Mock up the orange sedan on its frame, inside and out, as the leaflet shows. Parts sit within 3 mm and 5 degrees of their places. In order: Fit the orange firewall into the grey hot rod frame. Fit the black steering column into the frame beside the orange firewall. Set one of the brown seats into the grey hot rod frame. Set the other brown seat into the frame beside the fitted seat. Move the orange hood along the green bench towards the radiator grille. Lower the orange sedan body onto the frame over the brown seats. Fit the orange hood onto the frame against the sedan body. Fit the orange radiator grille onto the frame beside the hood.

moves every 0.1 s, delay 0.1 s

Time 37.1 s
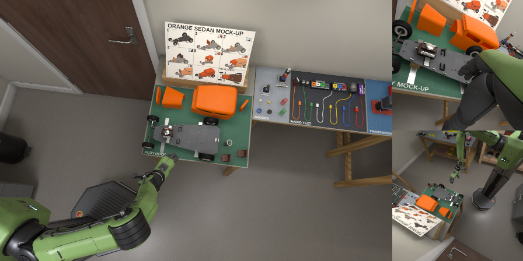C575 R463799283500600500549500587096t515488623i521606624m504606625r487607622e453687228

hold
Rm500498500
Ri498500500m500481499r500489501
Ri496500500m500456485r500458494
Ri495500500m502445462r502437467
Rm502460457r503450448
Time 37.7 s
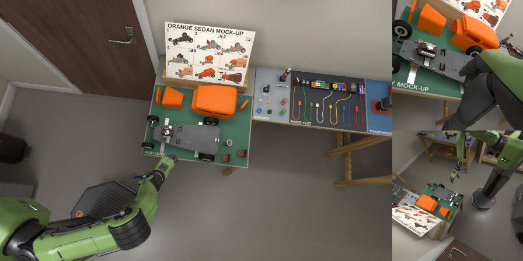C575 R463799283500600500549500587080t515488623i517606624m504560608r488561613e453687228

Ri498500500m502483470r502479458
Rr501497480
Rm500499494r500499493
Rm500500495r500500495
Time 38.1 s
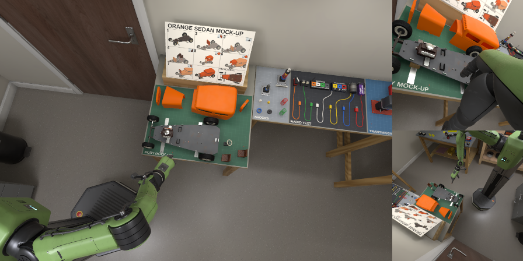C575 R463799283500600500549500587072t515488623i515605624m506543579r490540570e453687228

B500500505
B500500514
B500500521
B500500516
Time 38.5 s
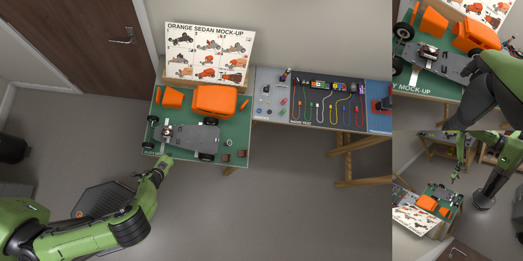C575 R461799286500600500547500588072t515488623i515606624m506543574r490540566e453687229

B501500510
B504500511
B508500522
R500500502 B512500534
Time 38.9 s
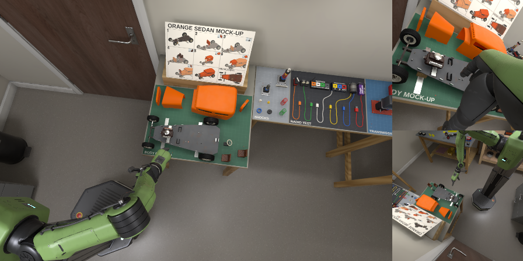C575 R458799292500600500543500590072t515488623i515606624m506543574r490540566e453687235

B516501546
B519501556
B521501563
B523501568
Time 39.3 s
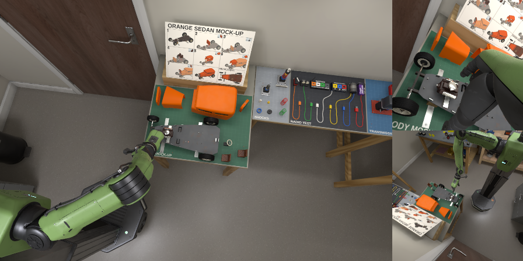C575 R446799321500600500527500596072t515488623i515606624m506543574r490540566e450687265

R499500500 B525502574
B527502578
R498500502 B527502579
B527502578
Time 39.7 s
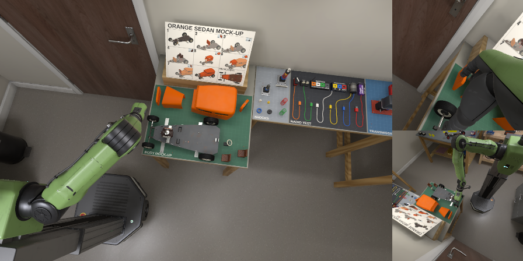C575 R426799351500600500508500600072t515488623i515606624m506543574r490540566e443686292

B526502577
B525502573
B523502567
B521501559
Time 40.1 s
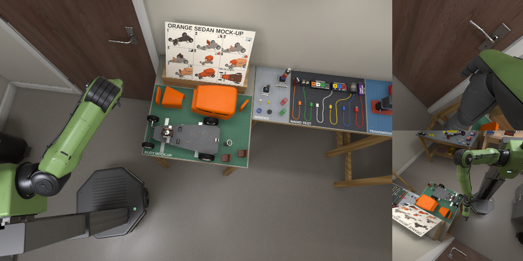C575 R396799379500600500485500599072t515488623i515606624m506543574r490540566e425686326

B518501551
R501499498 B515501542
B511501532
R501499499 B507501520
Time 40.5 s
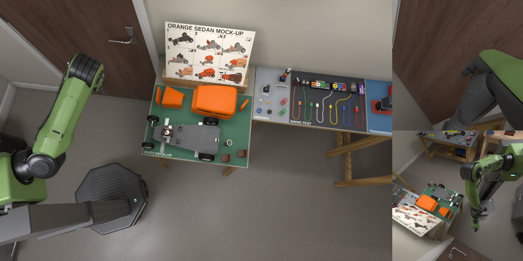C575 R374799394500600500471500596072t515488623i515606624m506543574r490540566e409686347

R502499499
hold
hold
hold
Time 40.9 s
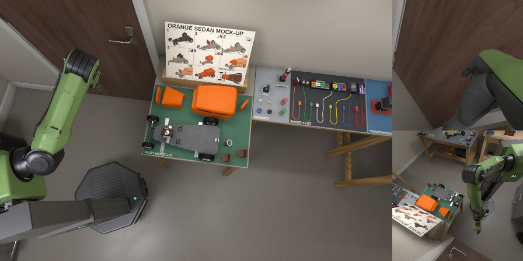C575 R371799396500600500469500595072t515488623i515606624m506543574r490540566e406687351

hold
hold
R500500501 B500500500
R503497504502501500500
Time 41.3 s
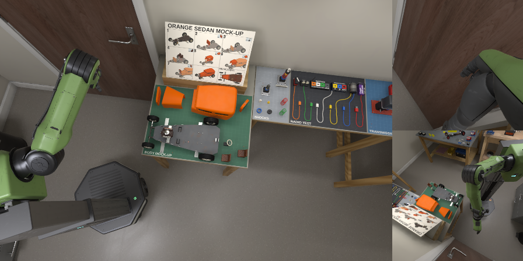C575 R371799396500600500469500595072t515488623i515606624m506543574r490540566e406687351

R508493511505503500500
R514487519509505500500
R520481527512508500500
R528476533515511500500
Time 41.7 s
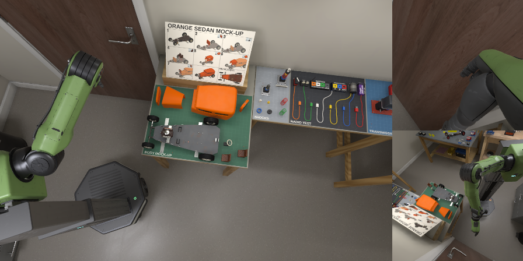C575 R377794404500599512476488596072t515488623i515606624m506543574r490540566e411687348

R537469537518513500500
R547464537521516499500
R557459536523520498500
R567456531524523498500
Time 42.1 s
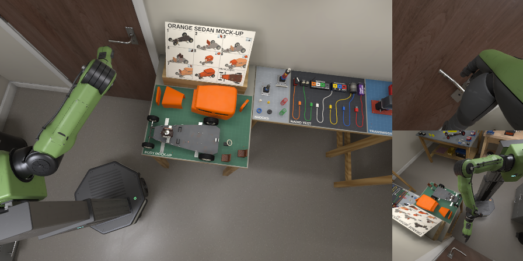C575 R393781419506593536494464593072t515488623i515606624m506543574r490540566e420688343

R576455523523526497500
R585457512523529497500
R590462500521532497500
R592470486519535498500
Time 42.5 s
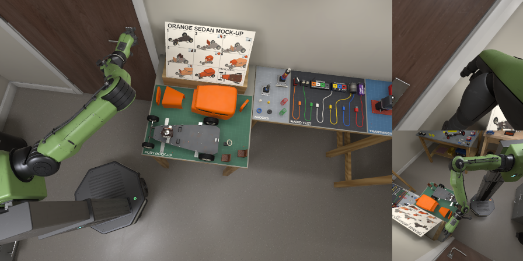C575 R428762428529576558526435572072t515488623i515606624m506543574r490540566e434696331

R591480473516537499500
R586492460513538500500
R577506450510539501500
R564518445506538503500
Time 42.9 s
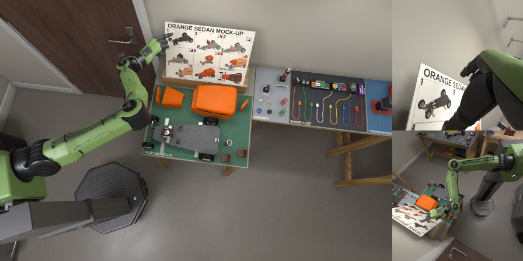C575 R471756411562564546558423528072t515488623i515606624m506543574r490540566e446717316

R547528445502535506500
R530536451500530510500
R513541462498524512500
R497542476498517514500
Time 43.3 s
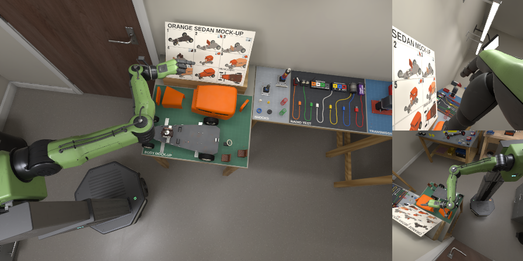C575 R486772390567573517574433498072t515488623i515606624m506543574r490540566e446738311

R485538491498510516500
R478532503499505516500
R475525512500500514500
R475519516501498512500
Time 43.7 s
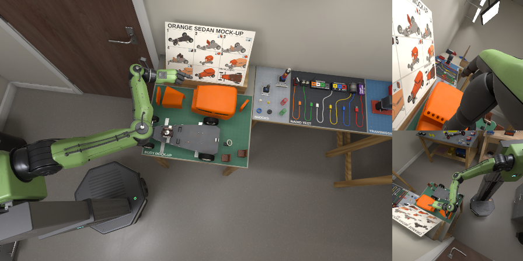C575 R478785389552585510586449491072t515488623i515606624m506543574r490540566e442750312

R476514517502497511500
R478510516502496509500
R482507514502496507500
R487504511501497505500
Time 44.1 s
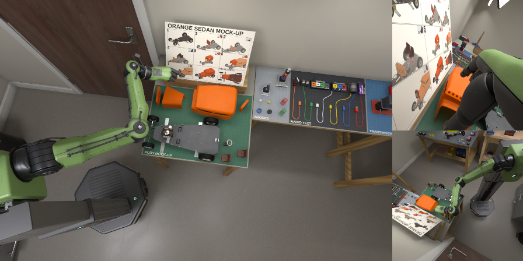C575 R467792397537592514593463495072t515488623i515606624m506543574r490540566e435759317

R492502506
hold
hold
R500500500
R500500501500500500500
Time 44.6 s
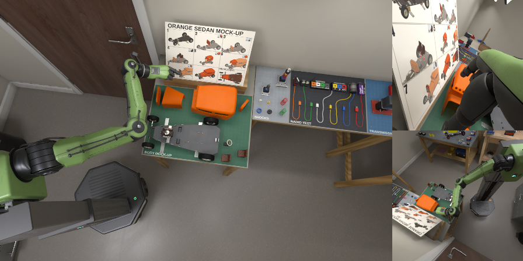C575 R465792398535593515594465496072t515488623i515606624m506543574r490540566e433760318

R499501500t500502501i500498501
R490511498498503504500t500510502i500490502
R478525494494506509500t500512501i500488501
R469533494492506512500t500513501i500489500
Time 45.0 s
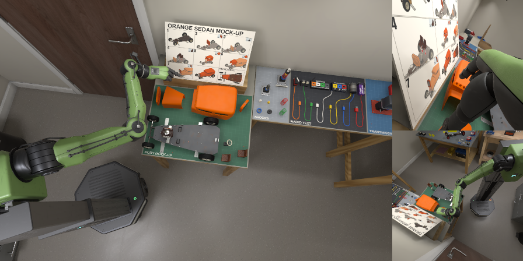C575 R463796398531594512595470494063t515493624i515598626m506543574r490540566e432762318

R465534496491505513500i500494499
R470533498492504511500i500491499
R479532499495502509500t500503498i500489500
R489522499498501505500t500507499i500489500
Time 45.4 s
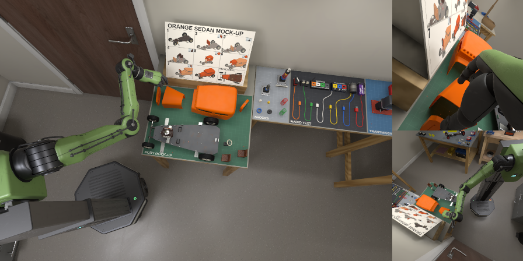C575 R449810395514599499598486490045t515504625i515585625m506543574r490540566e422770323

R496509500t500510500i500488500
R499501500t500511500i500488500
Rt500510500i500495500
Rt500509500i500496500
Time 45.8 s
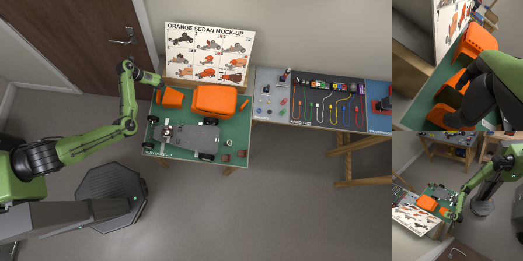C575 R447815395512599498599488490027t515515625i516571626m506543574r490540566e419772324

Rt500500499i500497500
Rt501512498i502483496m500500498r500501498
Rt500504500i500499500m500501500r500501500
R500501500m500500501
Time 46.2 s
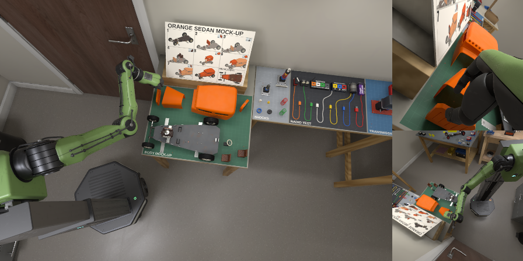C575 R447815395512599498599488490012t516525624i517561624m506543573r490540565e419772324

R499510499500499501500t499499501r500500501
R497519498i499503500
R498523498500499502500
R500521499
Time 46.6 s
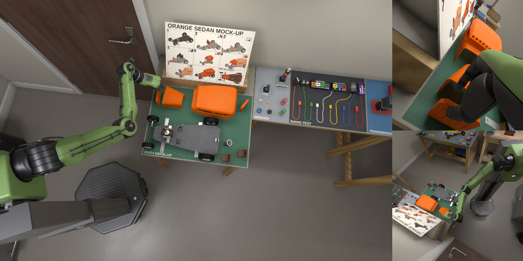C575 R446820395510599499599490491016t515525625i516568625m506543574r490541566e418774323

R501518499500500502500
R501513500
R500506500
R499502500
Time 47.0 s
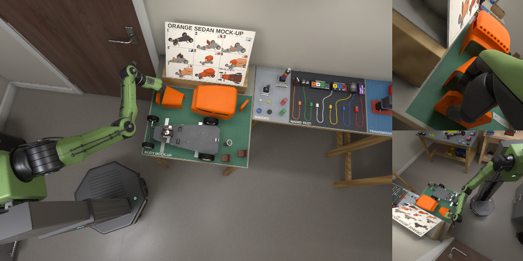C575 R447827395508600498599492491016t515525625i515568625m506543574r490541566e416775323

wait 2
Rt500505500i500497500
Rt500506500i500496500
Rt500506500i500496500
Rt500505500i500496500
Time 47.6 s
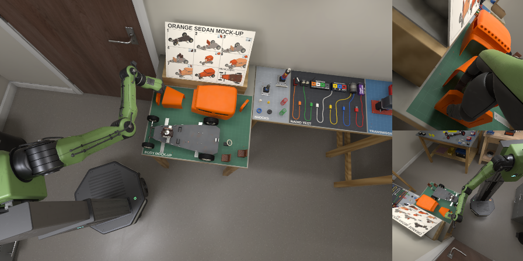C575 R446827395508600499599492491010t515530625i515565625m506543574r490541566e416776323

Rt500505500i500496500
Rt500505500i500495500
Rt500505500i500495500
Rt500505500i501495500
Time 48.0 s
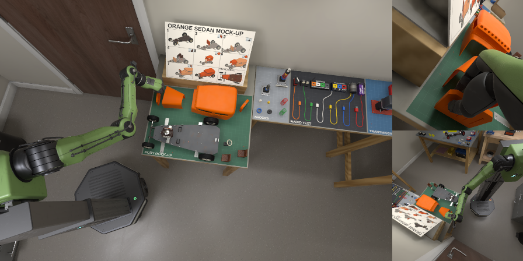C575 R446827395508600499599492491002t515535625i516561625m506543574r490541566e416776323

Rt500502500i500498500
Rt501505498i501495498m500500499r500500499
Rt501509497i501491497m500500497r500500497
Rt501512496i502489496
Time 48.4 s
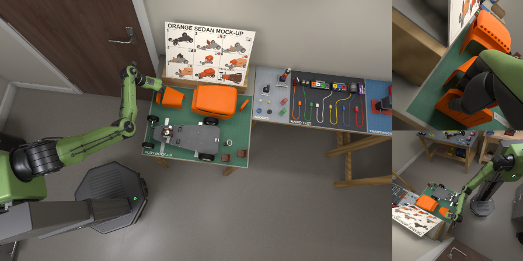C575 R446827395508600499599492491000t515537625i516558625m506543574r490541566e416776323

R500500500t501511496m500500497r500500497
Rt501512496i502489496m500500497r500500497
Rm500500497
Rm500500497r500500497
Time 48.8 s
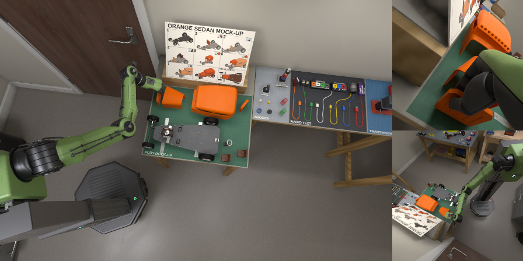C575 R447827395508600499599492491000t515538624i516558625m506543570r490541562e416776323

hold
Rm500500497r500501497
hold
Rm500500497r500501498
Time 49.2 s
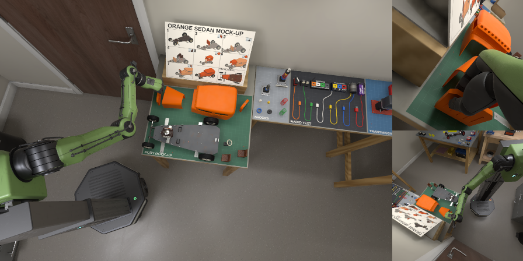C575 R447827395508600499599492491000t515538624i516558625m506544567r490541558e416776323

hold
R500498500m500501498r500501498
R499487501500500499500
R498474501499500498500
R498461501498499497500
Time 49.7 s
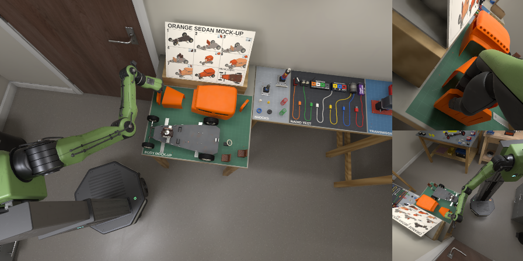C575 R446823395509600498599491491000t515538624i516558625m506545564r490543556e417774323

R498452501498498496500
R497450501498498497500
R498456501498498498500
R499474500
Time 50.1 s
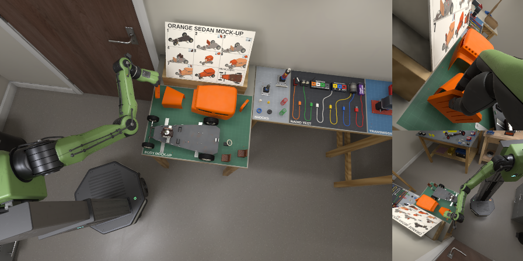C575 R446806395513599496599486493000t515538624i516558625m506545564r490543555e421770325

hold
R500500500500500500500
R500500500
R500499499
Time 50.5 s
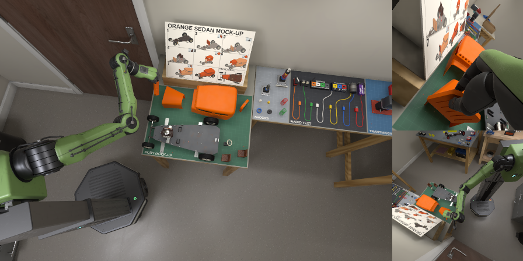C575 R445800396514599495599485495000t515538624i516558625m506545564r490543555e422768326

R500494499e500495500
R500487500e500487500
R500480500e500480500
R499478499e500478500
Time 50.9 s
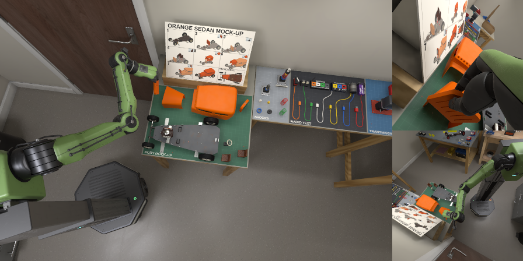C575 R446796396515599495599485495000t515538624i516558625m506545564r490543555e422766326

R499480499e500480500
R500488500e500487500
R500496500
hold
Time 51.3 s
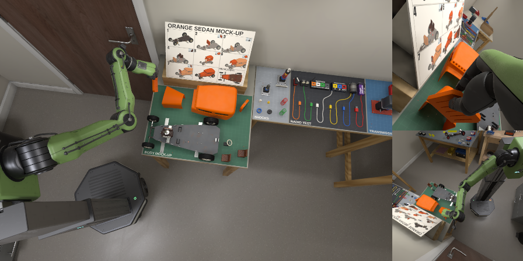C575 R445789395515599495599485495000t515538624i516558625m506545564r490543555e422757326

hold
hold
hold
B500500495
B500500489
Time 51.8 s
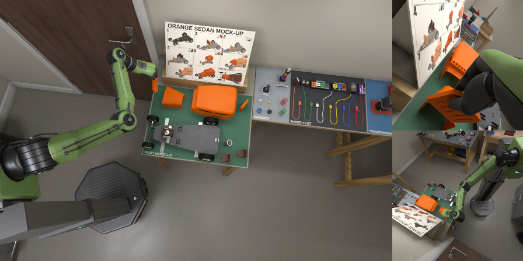C575 R446789395515599495599485494000t515538624i516558625m506545564r490543555e422757325

B500500488
B497500493
B487500498
B472500500
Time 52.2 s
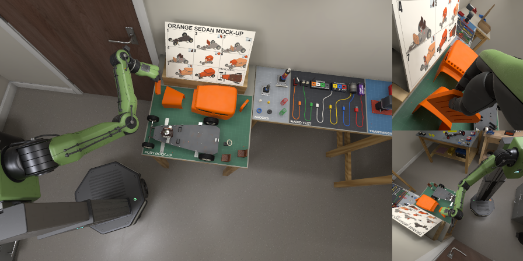C575 R450789391514599495599485492000t515538624i516558625m506545564r490543555e424757321

B458500500
Rt502512496m500500499 B449500499
B446500499
B450500499
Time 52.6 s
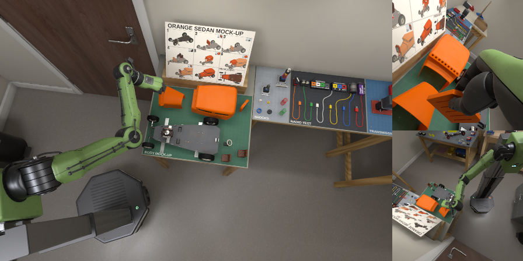C575 R455789373514599495599485492000t515538624i516558625m506545563r490543555e428757308

B460500499
B475500499
hold
hold
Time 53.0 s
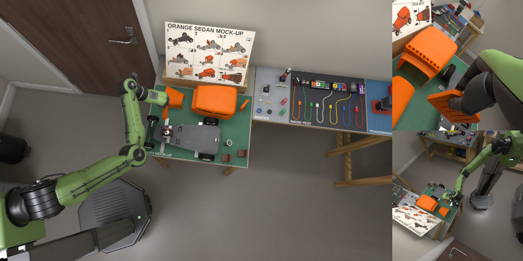C575 R460789358514599495599485491000t516538624i516558625m506545563r490543555e434757290

hold
hold
hold
R507507488494500499500
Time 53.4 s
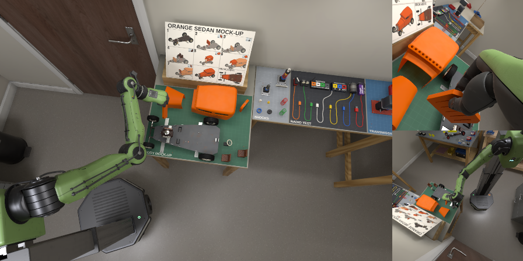C575 R459789360514599495599485492000t516538624i516558625m506545563r490543555e434757291

R513516481488500499500
R518520480485501501500
R520520480484503503500
R521521478484505504500
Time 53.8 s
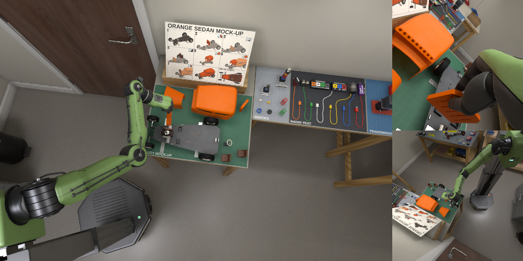C575 R467797350512596475599485493000t516538624i516558625m506545563r490543555e434758290

R521522476485506504500
R521524476487505504500
R519526478489503504500
R512528484494501503500
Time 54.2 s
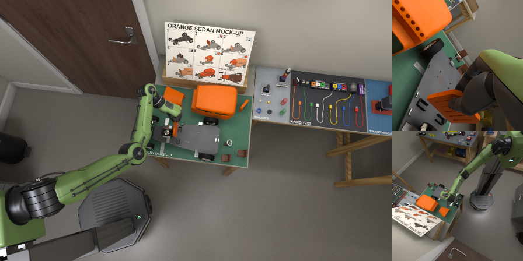C575 R474806341504590458599490488000t516538624i516558625m506545563r490543555e434757291

R506526492498500502500
R502516496
hold
hold
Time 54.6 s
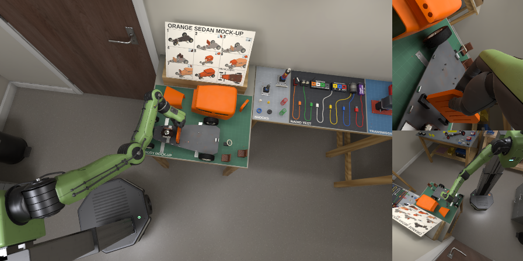C575 R477814337501589454599492488000t516538624i516558625m506545563r490543555e432759291

hold
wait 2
R499499501
hold
hold
